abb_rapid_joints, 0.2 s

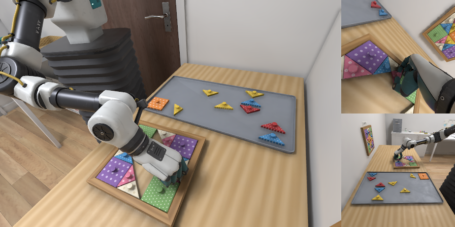R joints -4 55 87 48 -45 12, 430 -561 20, 0 0 -100, 98 -20 0, 5, tips 17 31 106, 18 59 108, 7 44 70, -9 41 62, -21 39 56. Torso joints 335. Base. Camera 509 -783 440, -17 74 -65, 99 13 -11
MoveAbsJ [-3.6,54.6,86.5,47.6,-45.4,11.8], vmax, fine, tool0;
g_MoveTo 5.3;
Set_thumb [17.3,31.3,105.9];
Set_index [18.3,59.3,107.7];
Set_middle [6.7,43.8,69.7];
Set_ring [-9.5,40.7,62.1];
Set_little [-21.3,39.4,56.0];
Set_torso [334.6];
Set_base [0.0,0.0,0.0];

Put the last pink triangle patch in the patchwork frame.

g_MoveTo 10.3;
Set_thumb [17.3,27.3,106.4];
Set_index [17.8,63.7,107.1];
Set_middle [6.6,43.7,70.1];
Set_ring [-9.5,40.4,62.5];
Set_little [-21.1,39.4,56.2];
